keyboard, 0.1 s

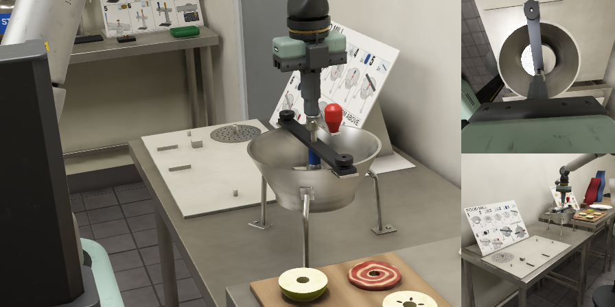R 107 397 1217, 0 100 0, 96 0 26, 0. Base. Camera 1434, -2 36 93, 100 7 0

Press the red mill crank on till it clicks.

> r5
